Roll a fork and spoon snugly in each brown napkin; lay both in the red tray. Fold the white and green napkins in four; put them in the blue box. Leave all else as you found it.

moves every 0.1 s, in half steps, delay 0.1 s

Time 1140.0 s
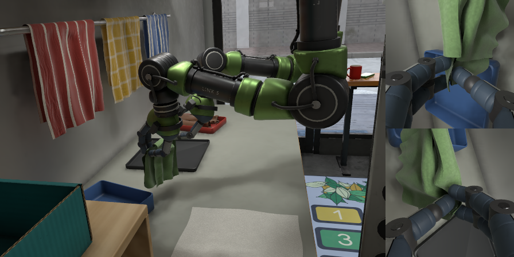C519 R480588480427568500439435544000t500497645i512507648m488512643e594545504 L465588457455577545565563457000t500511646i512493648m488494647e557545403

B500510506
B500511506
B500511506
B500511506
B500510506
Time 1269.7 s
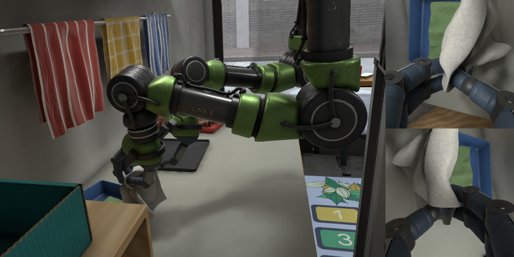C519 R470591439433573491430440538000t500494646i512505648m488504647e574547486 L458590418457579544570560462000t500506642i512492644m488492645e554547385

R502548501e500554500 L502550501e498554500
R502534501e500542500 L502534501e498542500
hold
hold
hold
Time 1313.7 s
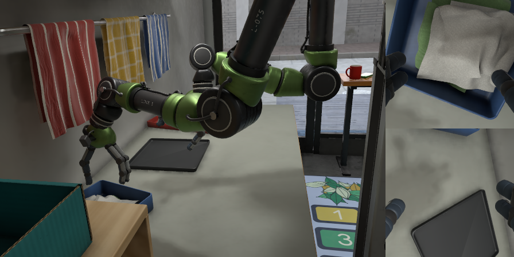C519 R482589488437578499428443539100t500441646i512558647m488558647e588557490 L434606454507596473405514527096t500557646i512444647m488444647e515549410

L498474484481504507500
L499480488486502503500t500504500
Lm500498500
hold
hold
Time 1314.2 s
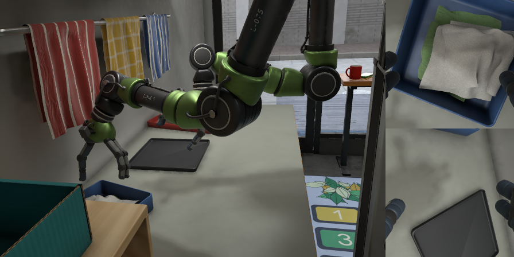C519 R482589488437578499428443539100t500441646i512558647m488558647e588557490 L433602451503593464405514527110t500564645i512437646m488437646e515549411

R501498498
hold
L502504500504500499500t500498501i500503501m500502501
L501514504510500498500t500492501i500507501m500506501
L497522507514500497500t500495500i500506500m500505500
L497526507518500496500
L496528507519500495500t500497500i500504500m500504500
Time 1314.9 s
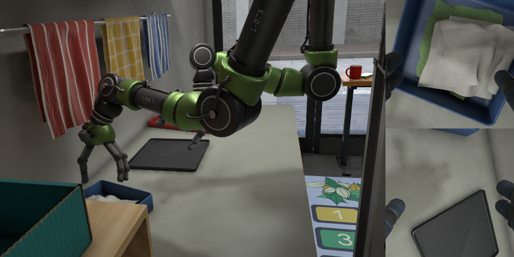C519 R482589487437578499428443539100t500441646i512558647m488558647e588557490 L433604452505595468405514528099t500558646i512443647m488442647e515549411

L498528509519500495500t500496500i500503500m500504500
L496528509519498495500i500505500m500505500
L496528509519498495500t500496500i500505500m500504500
L496528509522498497500t500496500i500505500m500505500
L496528507522500497500i500505500m500505500
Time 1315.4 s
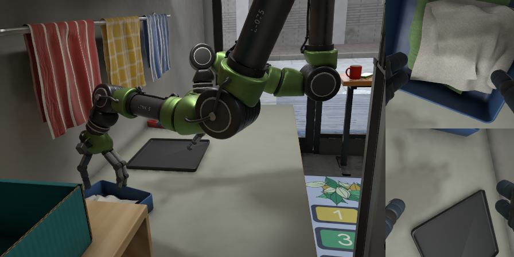C519 R482589487437578499428443539100t500441646i512558647m488558647e588557490 L432610454508598481405514529089t500554646i512448646m488447647e514549409

L497528507519500495500t500496500i500505500m500505500
L497528507519500495500t500496500i500505500m500505500
L497524507516500496500t500496500i500504500m500505500
Lt500496500i500503500m500504500
L500504502506500499500t500496500
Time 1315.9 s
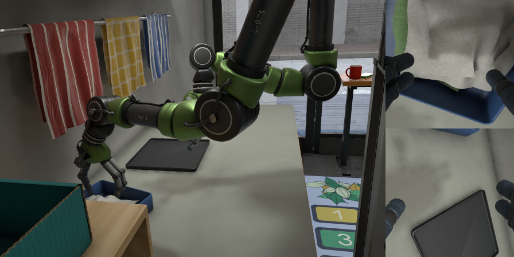C519 R482589487437578499428443539100t500441646i512558647m488558647e588557490 L431616456511599494406513531077t500549646i512455646m488454647e514550407

Lt500495500i500505500m500504500
Lt500498500i500501500m500501500
Lt500496500i500503500m500504500
L502500500t500501500i500498500m500499500
L502506500
L502512500
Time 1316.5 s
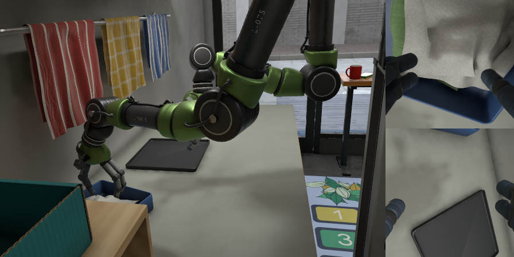C519 R482589487437578499428443539100t500441646i512558647m488558647e588557490 L431617456512599496406513531069t500544646i512457646m488457647e514550407

L502516500i500499500m500499500
L502518500
L502518500
L502518500
L500518502
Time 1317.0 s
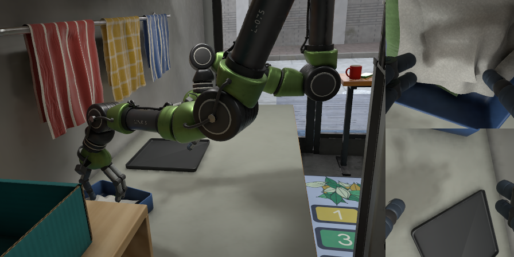C519 R482589487437578499428443539100t500441646i512558647m488558647e588557490 L431620456512599496406513531072t500545646i512456646m488456647e513549407

L502516501
L508512498
L513504495
L517500492
L517496492
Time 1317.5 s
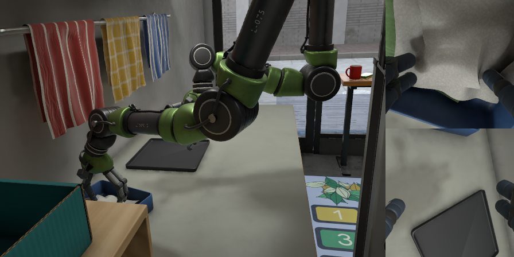C519 R482589487437578499428443539100t500441646i512558647m488558647e588557490 L432623456512599496406513531072t500545646i512456646m488456647e514549407

L517496492
L517498494
L515496494
L515496494
L515496494
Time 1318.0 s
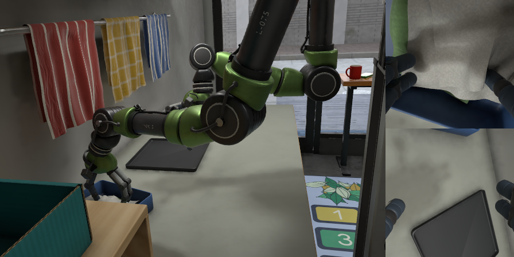C519 R482589487437578499428443539100t500441646i512558647m488558647e588557490 L435623455512599496406513531072t500545646i512456646m488456647e517551405

L515498494
L511498495
hold
hold
hold
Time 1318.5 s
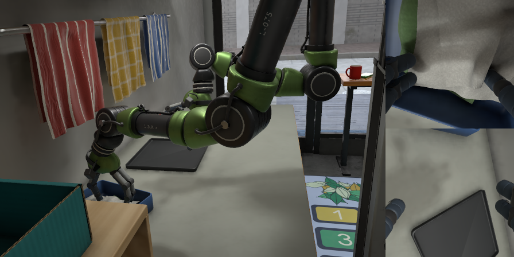C519 R482589487437578499428443539100t500441646i512558647m488558647e588557490 L437622454512599496406512531072t500545646i512456646m488456647e519552404

hold
L498498500t500497500i500503500m500503500
L496498501t500496500i500504500
L493498504500502498500t500498500i500503500m500503500
L493500504499502496500t500495500i500505500m500505500
L491500504t500495500i500505500m500505500
L492500502i500505500m500505500
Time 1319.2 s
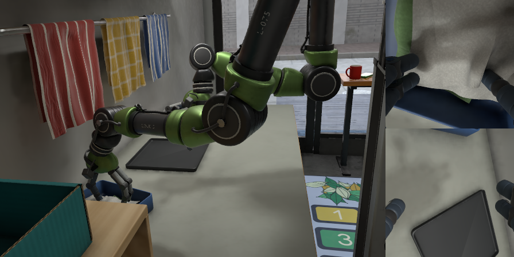C519 R482589487437578499428443539100t500441646i512558647m488558647e588557490 L436622455513599496406514532064t500541646i512460646m488460647e517551405

L492498502499502496500t500495500i500505500m500505500
L492498502t500495500i500505500m500505500
L492498502497502497500t500495500i500505500m500505500
L492500502t500495500i500505500m500505500
L492500502t500494500i500505500m500505500
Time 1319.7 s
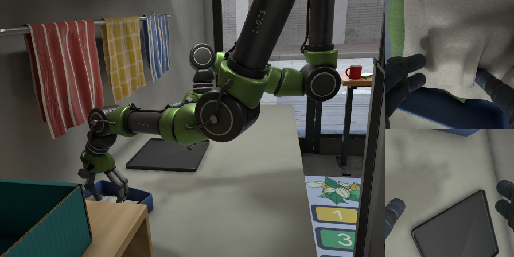C519 R482589487437578499428443539100t500441646i512558647m488558647e588557490 L434623455515599494407516533050t500534646i512467647m488467647e514550406

L492500502500500498500t500494500i500505500m500505500
L490498502499502496500t500494500i500505500m500505500
L492498502t500494500i500505500m500505500
L492500502499502496500t500495500i500505500m500505500
L492498502t500494500i500505500m500505500
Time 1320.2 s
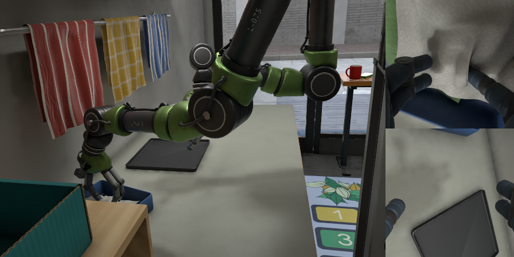C519 R482589487437578499428443539100t500441646i512558647m488558647e588557490 L432623456517598493408519533035t500526646i512474647m488474647e511548408

L493498504499500496500i500505500m500505500
L493500504500500498500t500498499i500502500m500502500
L496504501501502504500t500493498i500504499m500505499
L500506500505502511500t500499500i500502500m500502500
L504510499506504517500t500496499i500503499m500503499
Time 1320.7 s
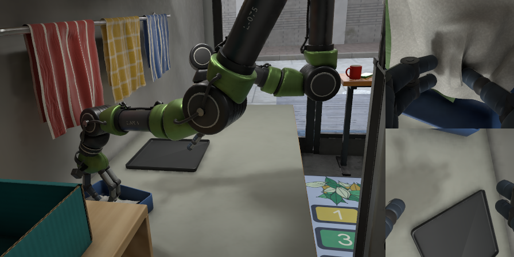C519 R482589487437578499428443539100t500441646i512558647m488558647e588557490 L430623456518598493408519534022t500519645i512480646m488480646e508547410

L506510499507504519500t500502500i500501500m500501500
L506510499506502517500t500501500
L504508499t500503501i500500501
L502506500504500507500
L502508500503500505500
